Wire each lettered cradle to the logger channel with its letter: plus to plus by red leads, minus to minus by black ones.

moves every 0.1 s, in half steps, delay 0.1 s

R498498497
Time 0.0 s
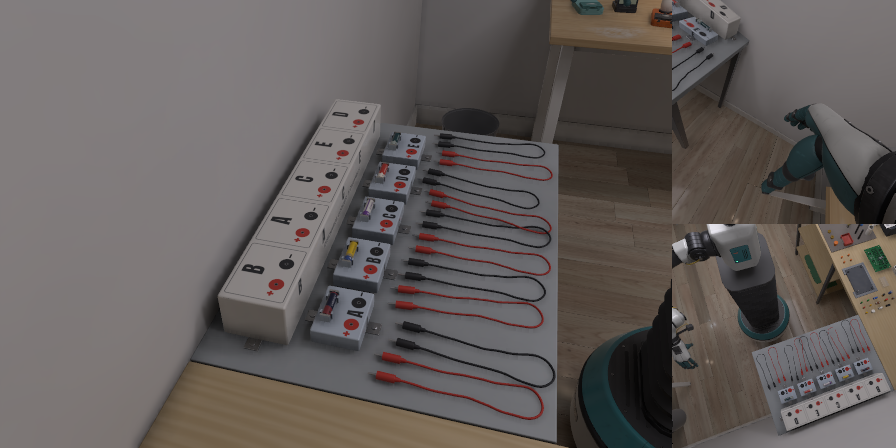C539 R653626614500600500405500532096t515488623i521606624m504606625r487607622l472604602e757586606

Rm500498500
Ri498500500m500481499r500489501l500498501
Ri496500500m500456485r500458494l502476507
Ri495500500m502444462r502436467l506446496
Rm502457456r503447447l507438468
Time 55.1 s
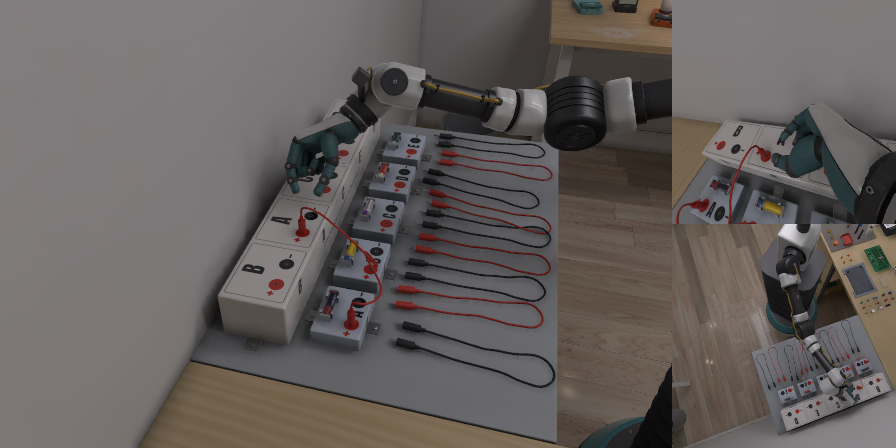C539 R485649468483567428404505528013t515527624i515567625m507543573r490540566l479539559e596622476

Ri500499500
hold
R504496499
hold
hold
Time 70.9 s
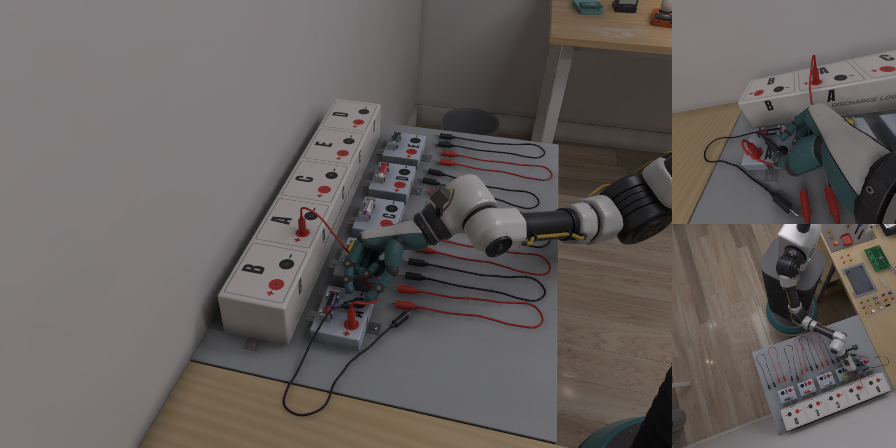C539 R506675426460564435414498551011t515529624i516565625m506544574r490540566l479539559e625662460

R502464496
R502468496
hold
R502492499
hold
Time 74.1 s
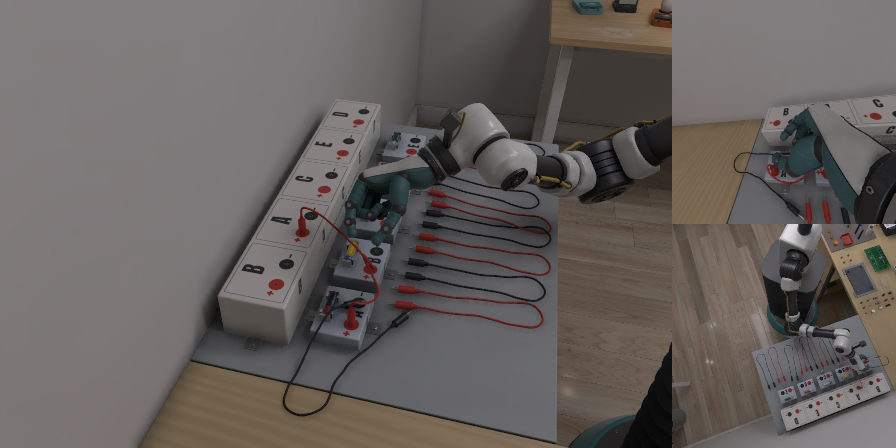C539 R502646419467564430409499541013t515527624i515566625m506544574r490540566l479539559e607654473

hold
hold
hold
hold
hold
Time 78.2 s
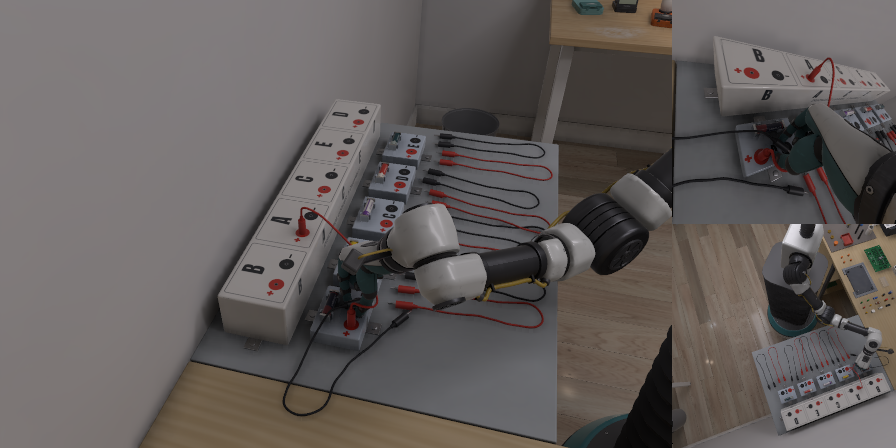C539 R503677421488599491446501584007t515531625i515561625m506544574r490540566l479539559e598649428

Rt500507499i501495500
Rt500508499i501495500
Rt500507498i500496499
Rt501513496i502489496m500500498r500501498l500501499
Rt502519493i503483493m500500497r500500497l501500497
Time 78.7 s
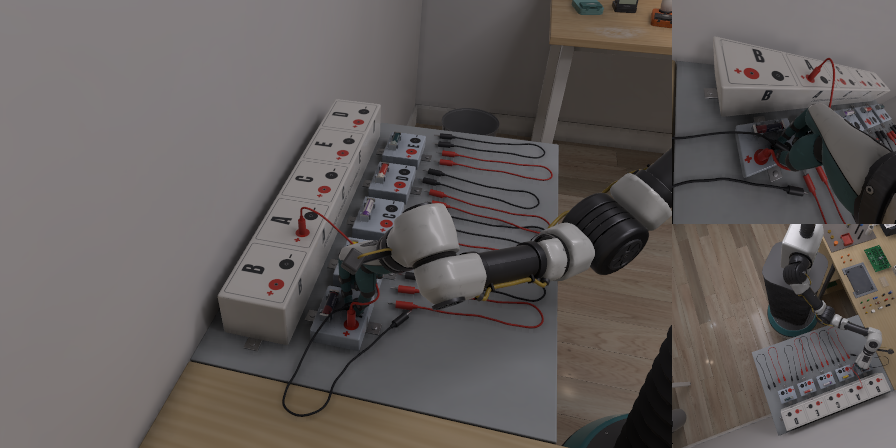C539 R503677421488599491446501584001t515534625i516558626m506544574r490540566l479539559e598649428

Rt502520493i503482493
R503502500m500500497r500500497l501500497
Rm500500497r500500497l500500497
Rm500500497
Rm500500497r500500497l500500498
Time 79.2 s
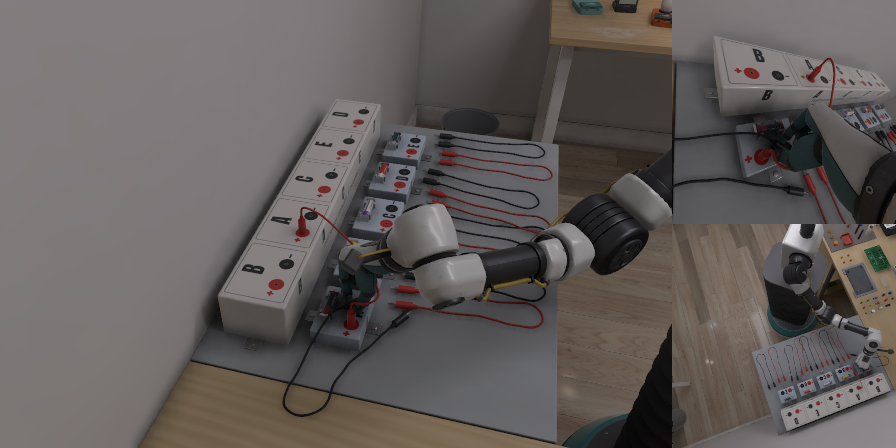C539 R503677421488599491446501584000t515535625i516557626m506544570r490540561l479539555e598649428

hold
R503498500m500500497r500501497l500501498
R504490502
R502476503502498499500m500500497
R501456504503498498500m500500497r499501499l500501499
R499438498509496491500
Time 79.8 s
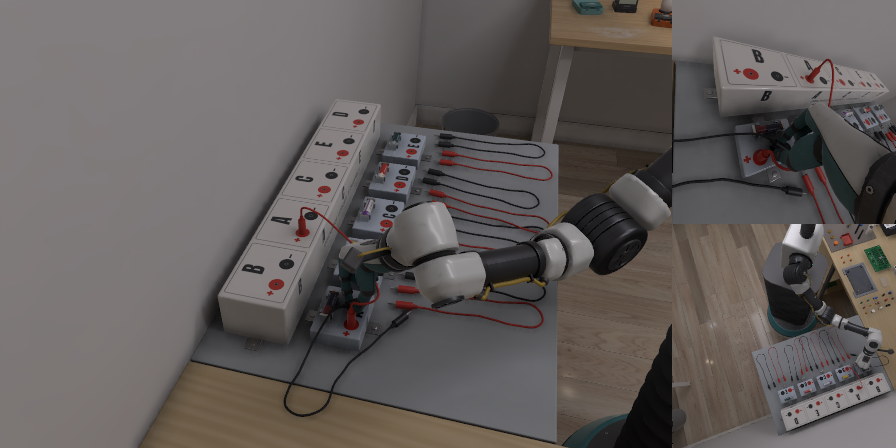C539 R503673422489599492445501584000t515535625i516557626m506544565r490541557l479540552e597648428

R493428487515492479500t502516494i503485494m500501498l500501499
R486434471519480474500t501511497i502490497r500501499l500501499
R481450452521462475500t501509497i502492497
R481474442519448482500r500502499
R484484443515444489500i501491497r500501500
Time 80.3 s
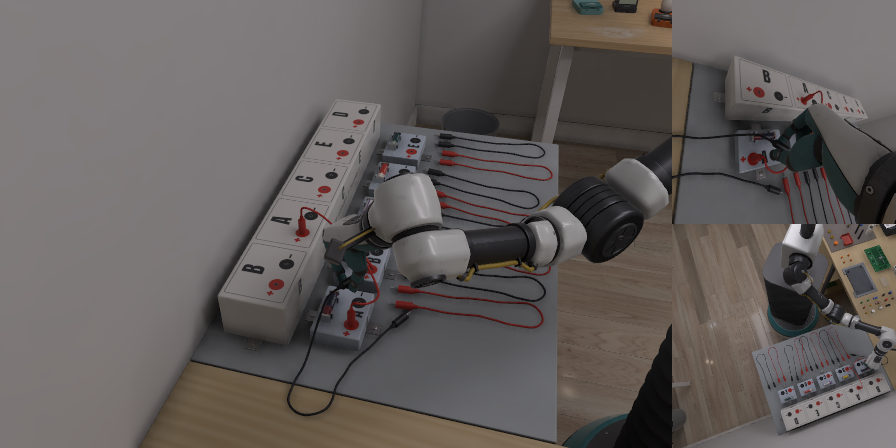C539 R500661415507600506430500571001t515535625i517558626m506545563r490542556l478542551e589632418

R488492449509440496500i501490497l500500501
R494498457506440498500t501509498i501491497
R498504462503440498500t501510498i501490497
R497504465500438500500t501509498
R499508468498438501500i501491497m500500501
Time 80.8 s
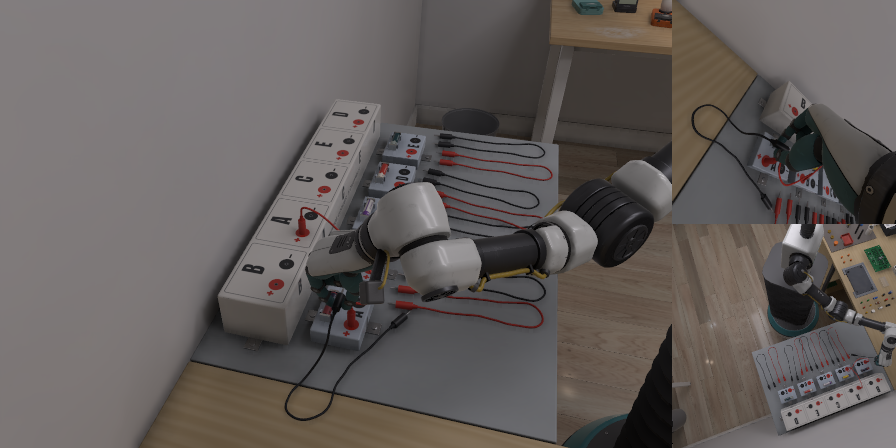C539 R497661403504598517402501520001t515535625i516558626m506545563r490543557l478542552e591635416

R500512473500440503500t501510497i501490496
R502516476501440502500t501509497
R504524482500438500500i501491497
R505528486500440500500t501510497i502490497
R506534491498446501500t501512496i502488496
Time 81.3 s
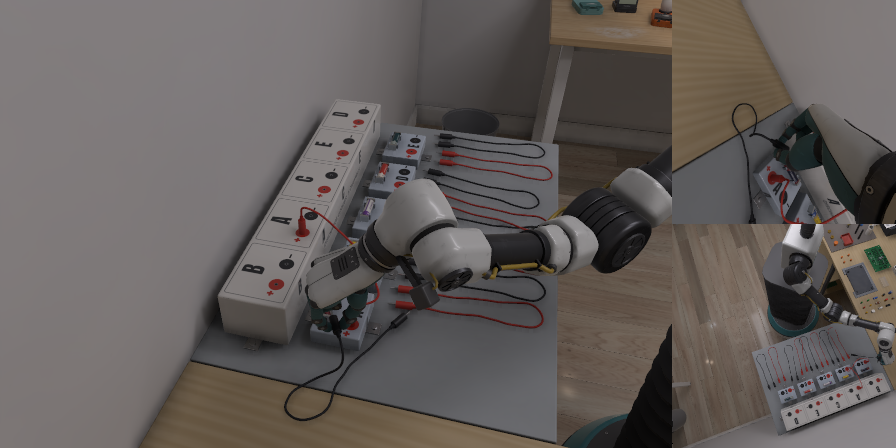C539 R496667397494598517406500466001t515535625i516558626m506545564r490543557l478542552e594642422

R505528494498458501500t501513496i502486495m500500499l501500499
R506520495500470500500t502515495i502485494
R506508498500482500500t502509498i502490497r500500499
R504502499
Ri501491497
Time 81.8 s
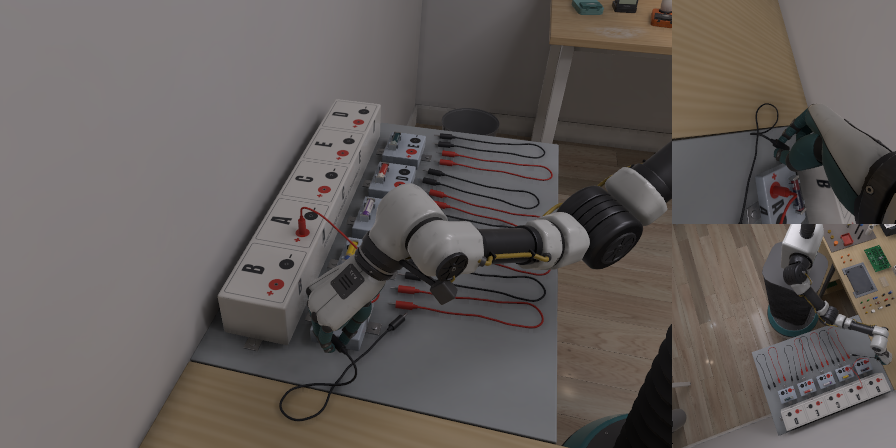C539 R497672396490598514417500444001t515535625i516558626m506545563r490543556l478542551e594644427

Rt501509497i501491497m500500501l500500501
Rr500500501
hold
R498502501500504500500
R494510505500506500500
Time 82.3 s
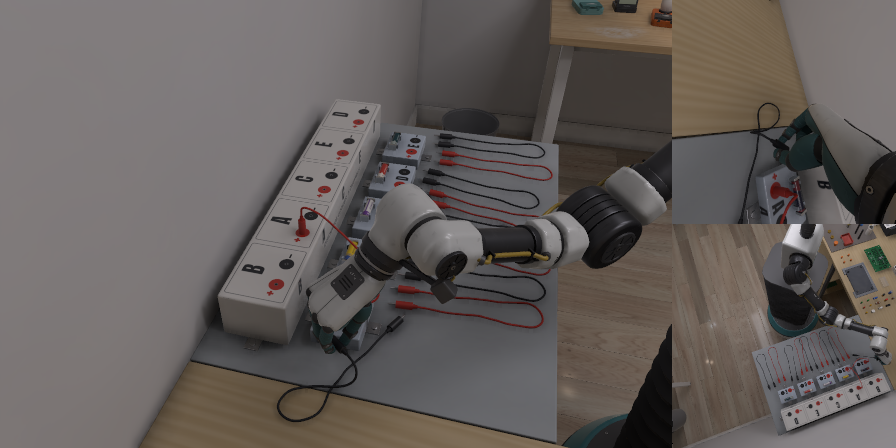C539 R496672396490599514417500445001t515535625i516558626m506545564r490543557l478542551e594644427

R486522508500510500500
R481530511500514500500
R484532509500512500500
R491530504501508502500
R497524502
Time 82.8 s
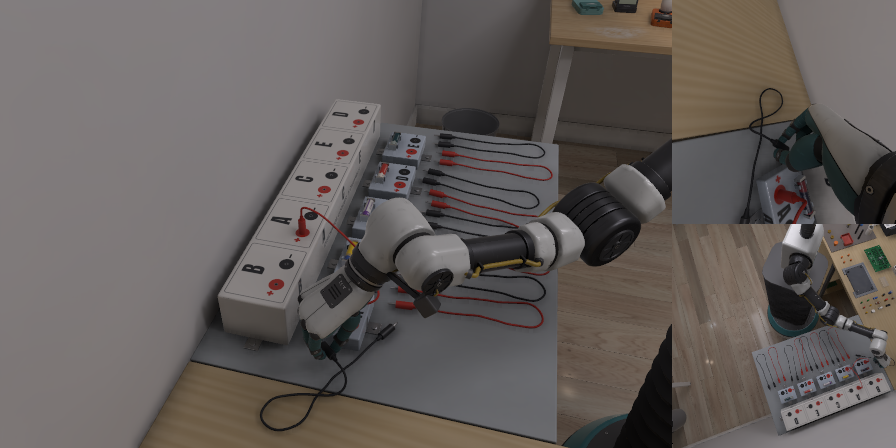C539 R492680399492599515412500453001t515535625i516558626m506545564r490543557l478542552e592642426

R500520500
R503512500
R503506500
hold
hold
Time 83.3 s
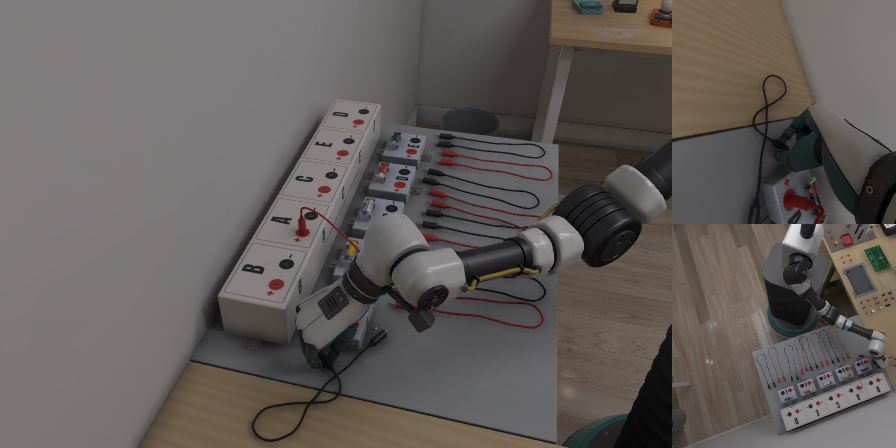C539 R492684399492598515412500453001t515535625i516558625m506545564r490543557l478542552e593642426

R503502498511500505500t501508498i501493498
R505504496521500512500t500503499i500497499
R507506493534500517500t500499500i500501500
R509506491545502522500t500497500i500503500
R509508491550502525500t500495500i499505500
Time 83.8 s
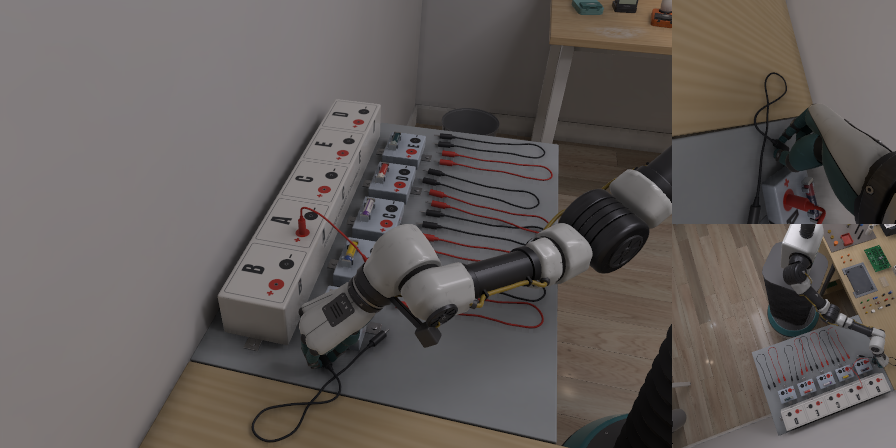C539 R492684398483593532411500454003t514534625i516558625m506545564r490543557l478542552e596643420

R508508494550500525500i499505500
R506508495542498521500
R506506495532498517500t501497500i500504501
R506504498517500510500i500504501
Ri500504501
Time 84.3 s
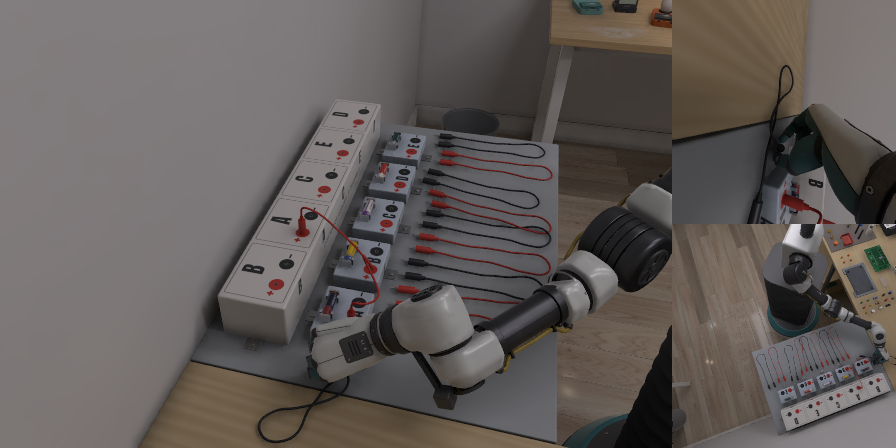C539 R492684398467571562412500453010t514529625i515562625m506545564r490543557l478542552e600644414

hold
Ri500504500
R503500500t501500500
Rt501506500i500496500m500498511r500498509l501497508
R503502500i500497500
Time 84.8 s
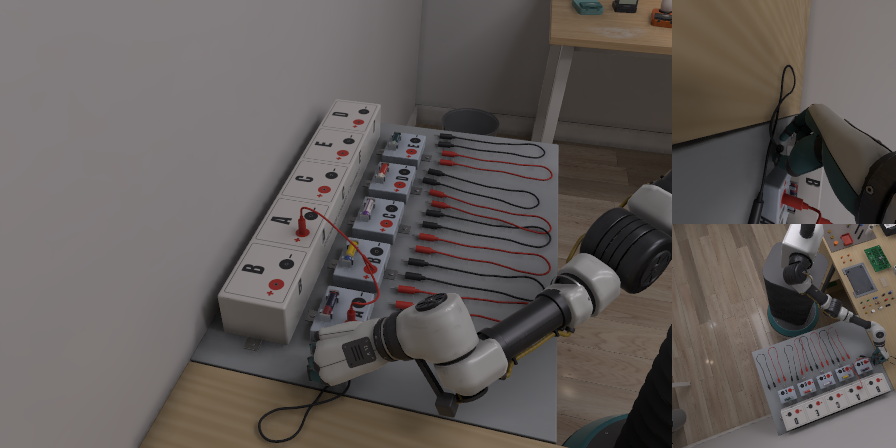C539 R492684398467571562411499454008t514530625i515564626m506543569r490541561l479540555e600644414

Ri500496500m500499509
Rt501506500i501494500
Rt501505500
Rt501503500i501493500
Rt501506498i501492497m500500499
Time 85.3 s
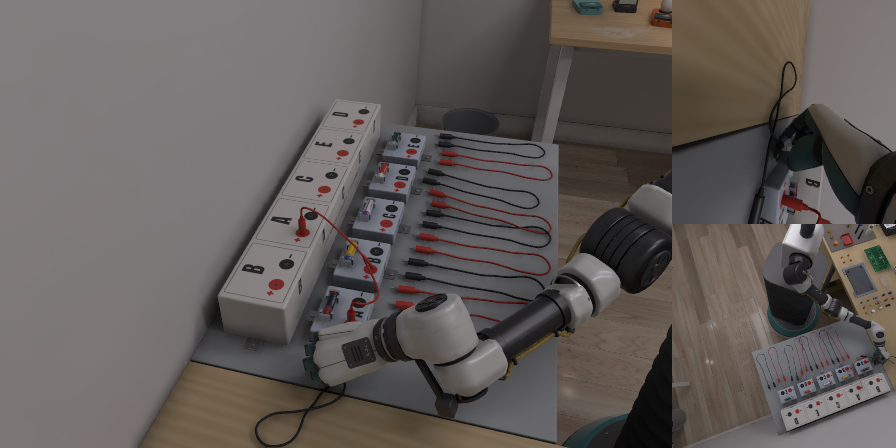C539 R492684398466571562412499453002t514535625i515561627m506543574r490541566l479539559e600644414

Rt501512496i502487495m500500497r500500497l500501498
Rt502517493i503482492l501500497
Rm500500497
Rt502516494i503482493m500500497r500500497l501500497
Rm500500497
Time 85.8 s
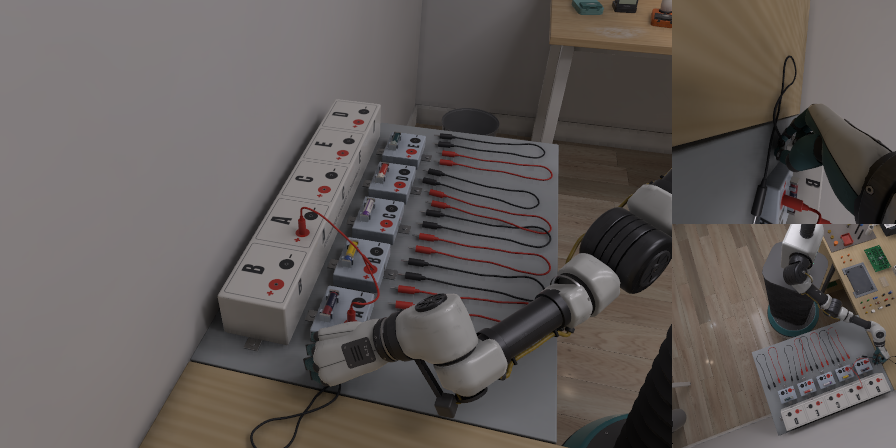C539 R492684398466571562411499453000t515537624i516560625m506544570r490541562l479539556e600644414

Rm500500497r500500497l500500498
Rm500500497r500500497l500500498
hold
Rm500500497r500501497l500501498
hold
Rt501515495m500500497l500501498
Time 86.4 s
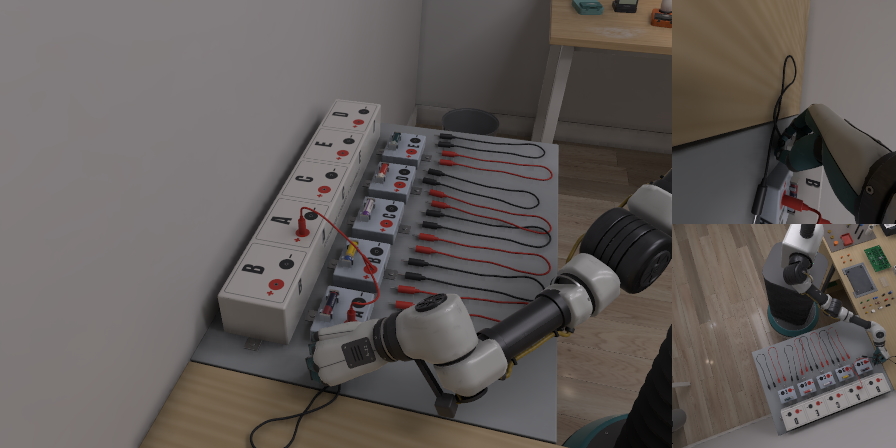C539 R492684398466571562411499453000t515537624i516560625m507544565r490541557l479540552e600644414

Rr499501499l500501499
hold
Rm500501498r499501499l500501499
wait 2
R505492504
R505480504
R505458504496502498500t501513496i503484495r500501499
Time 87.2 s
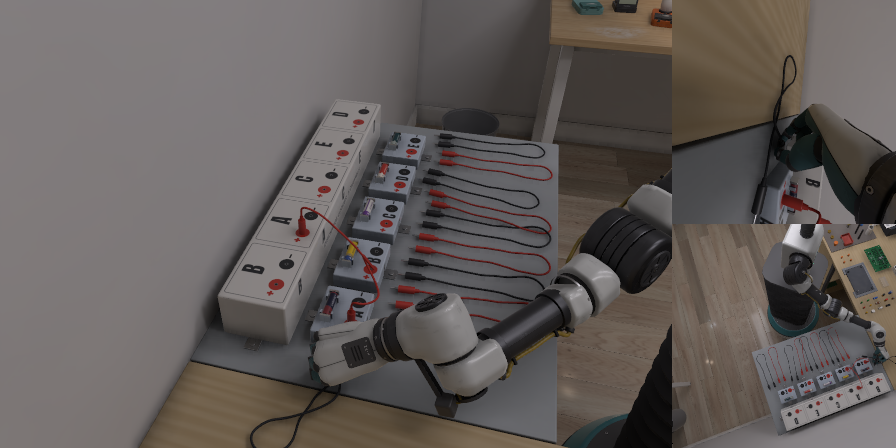C539 R492683398467571562411500453000t515537624i516560625m507545562r490542556l478541551e600645414

R505436506489506495500t500508498i502489497
R505412511480514492500t500506498i501491497r500501500
R507396517471520491500i501491497m500500501
R511394522462526488500t500508498i501490497
R513400528455532488500t501511497i502489497
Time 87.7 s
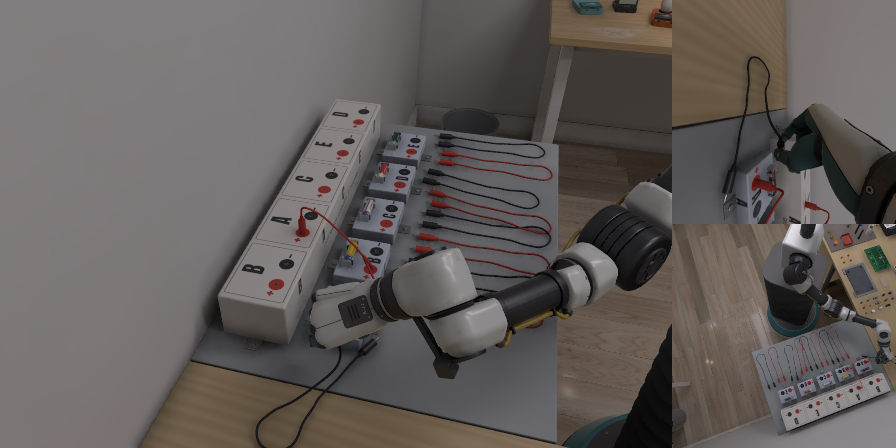C539 R494663401480584550406497466001t515536624i516559626m507545563r490543556l478541551e597642415

R514420529450536489500t501512496i502487496
R515446531449538490500t501514495i502485494
R515468531448538493500t501512496i502487495
R515480531449538495500t500507498i501491497
R518490532449540497500
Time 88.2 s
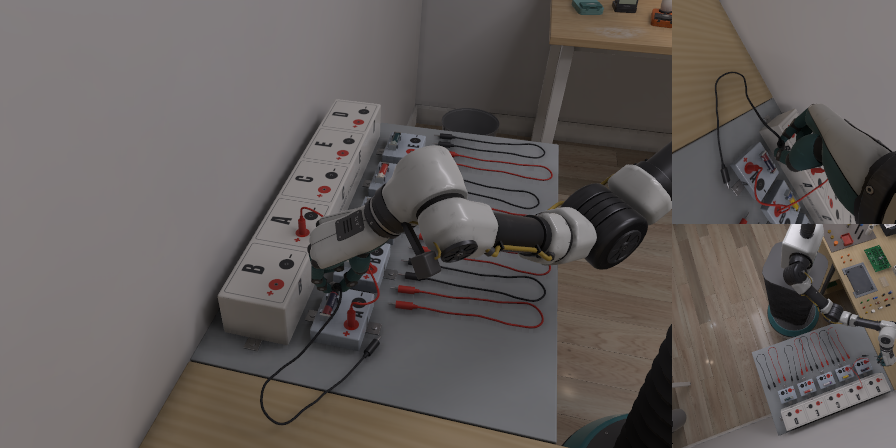C539 R497651407496599514400496497001t515537624i516559625m507545563r490543556l478541551e591640425

R518496532448540500500l500500501
R518502532450540502500
R518504532450540502500
R519508530451540503500
R521514532452540505500
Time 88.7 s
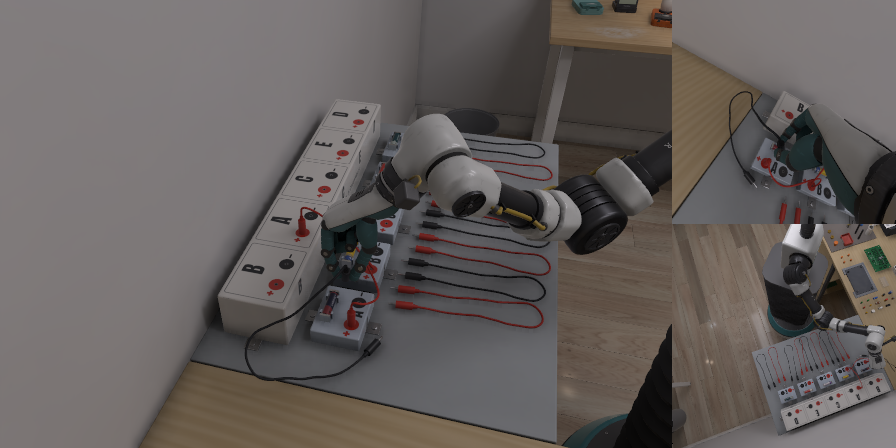C539 R501652413492595471406502533001t515536624i516560626m507545563r490543556l478541551e595649442

R524524544457536506500
R524534554465528506500
R521542546479516505500
R513548528491506501500
R505548511
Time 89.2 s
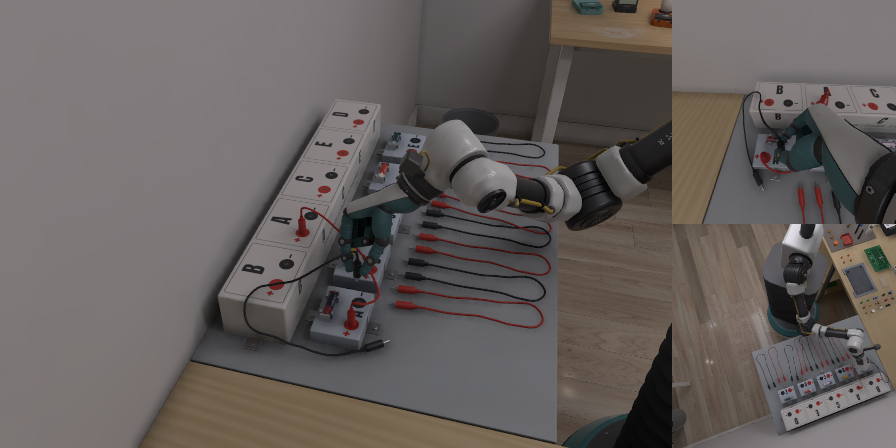C539 R506661424478583448415511552001t515536624i516560626m507545563r490543556l478541551e605656464

R502540503
R503528500
R503516500
hold
hold
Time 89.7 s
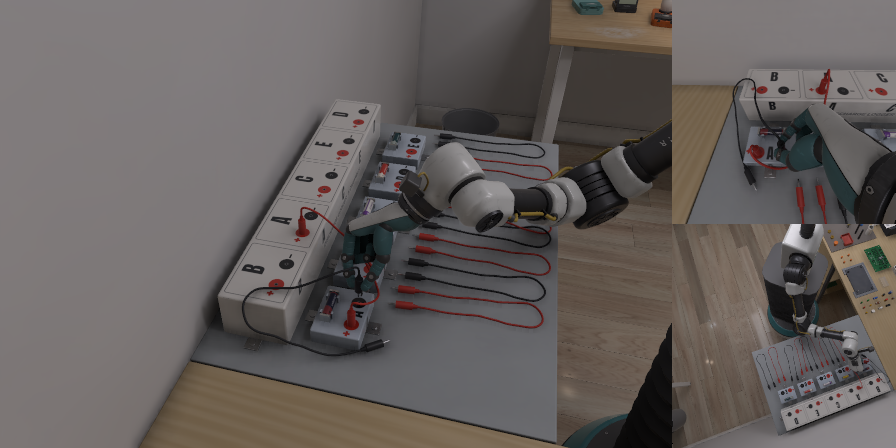C539 R506669425478582448416511552001t514536624i516560626m507545563r490543556l478541551e608658465

hold
R503506500496500501500
R503514500493500500500
R504514502493502500500
R503506500
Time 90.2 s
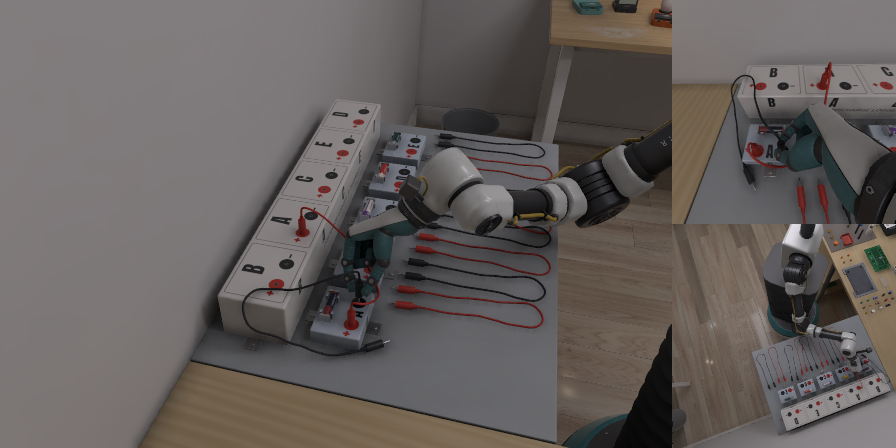C539 R506672425478580444416513553001t514536624i516560626m507545563r490543556l478541551e609658467

R502502499
R502502499
hold
hold
hold
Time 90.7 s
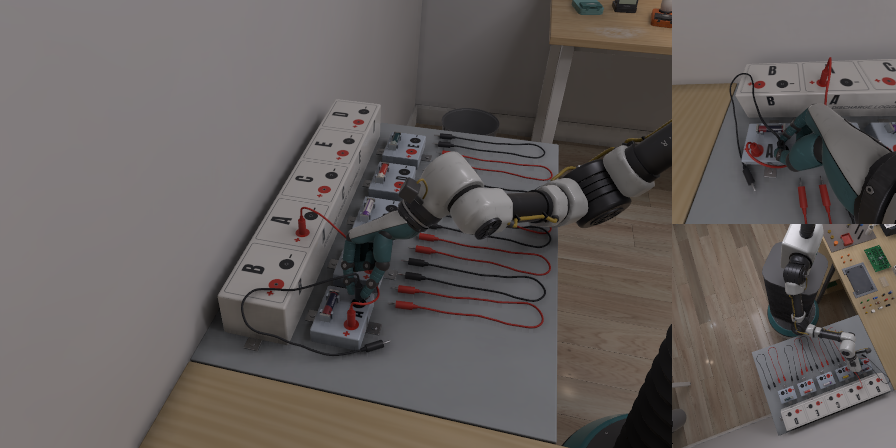C539 R506673425478580444416513553001t515536624i516560626m507545563r490543556l478541551e609659467

R503500500498484501500t501510497i502489496
R500502500498468504500i502488496
R498502501498462504500t501512496i502487496l501500500
R498500501498462501500t502515495i503485495
R500500500500460500500t502517494i503483494
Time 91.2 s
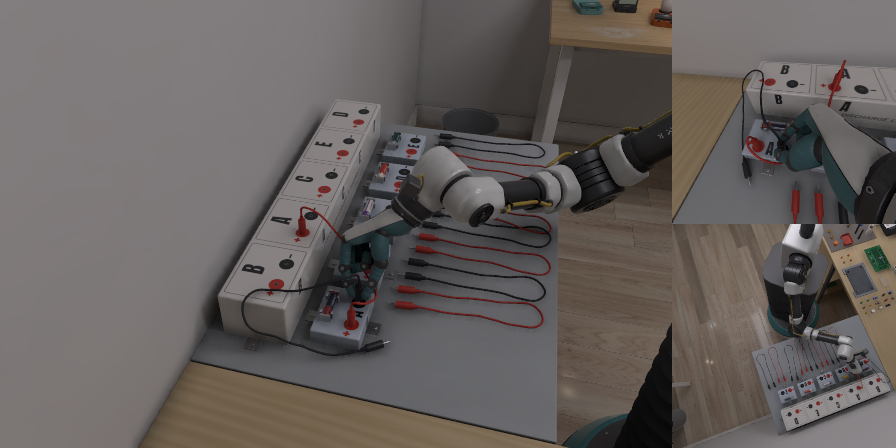C539 R505674425491579439406512530001t515536624i516559625m507545563r490543556l478541551e607654475

R500500500500466500500t502520492i503481492
R502500499500492500500t503522491i503479491
R504500499500520500500t503524490i504477490
R508500497500536500500
R506496495500540500500t502513495i499487494m500500499l500500499
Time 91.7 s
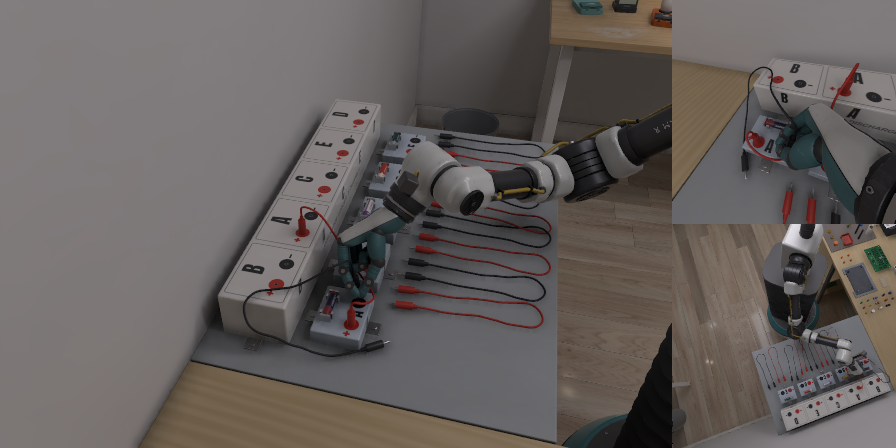C539 R506674425491579439405512530000t513544622i517552623m507545563r490543556l478541551e608654475

R506496495500540500500t504515494i503485493
R506496498500536500500t505517493i503483492
R504496499500524500500t502498502i499502502m499499512r500497510l501498509
Rt502498502
R502496499t502499502i498500501l501498508
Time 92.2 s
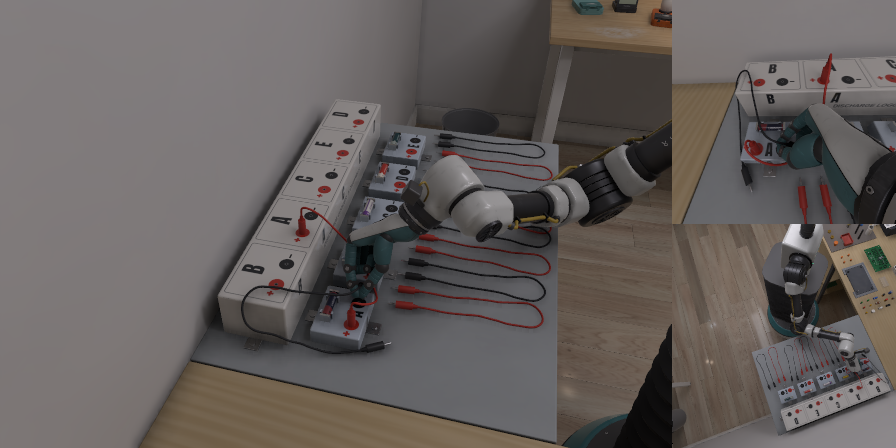C539 R506674425477579443416513552000t513541624i517554626m506544573r490540565l479539558e610659467

Rt502503501i500496500m500500503
hold
Rt501505500i501495499
Rt501506499
Rt501513495i502485495m500500498r500500498l500501498
